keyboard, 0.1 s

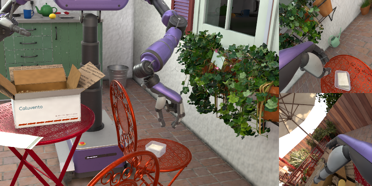R -649 308 1791, 70 16 -70, -70 -3 -71, 168, tips 26 -19 216, 37 182 218, 7 183 219, -22 184 213, -49 181 180. L 189 782 1839, 0 100 -2, -100 0 -3, 32, tips 27 -52 218, 42 -111 220, 11 -111 219, -17 -70 116, -38 -68 104. Camera 1400, 1 31 95, 100 -3 0

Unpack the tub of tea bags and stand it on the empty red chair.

L> a1 r1 w1
